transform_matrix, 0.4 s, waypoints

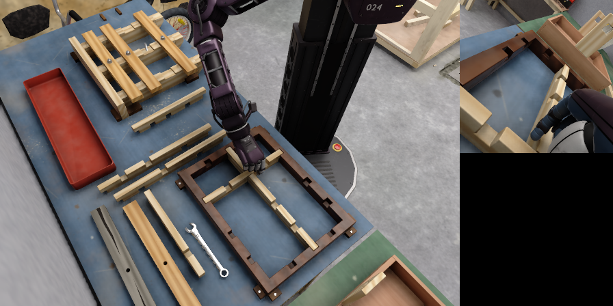R 338 -329 44, 6 3 -100, 85 52 6, 17, tips 13 19 105, 13 61 105, 5 37 55, -9 35 49, -19 34 44. Base. Camera 827 -447 875, -55 5 -84, 9 100 1
matrix: -0.517 0.854 0.058 0.338 0.856 0.516 0.028 -0.329 -0.006 0.064 -0.998 0.044; gripper: 0.017; thumb: 0.013 0.019 0.105; index: 0.013 0.061 0.105; middle: 0.005 0.037 0.055; ring: -0.009 0.035 0.049; little: -0.019 0.034 0.044
base: 0.000 0.000 0.000

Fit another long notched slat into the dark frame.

matrix: -0.370 0.927 0.052 0.335 0.929 0.368 0.046 -0.343 0.024 0.065 -0.998 0.083; gripper: 0.019; thumb: 0.013 0.017 0.105; index: 0.013 0.062 0.105; middle: 0.005 0.037 0.062; ring: -0.009 0.035 0.053; little: -0.018 0.033 0.046
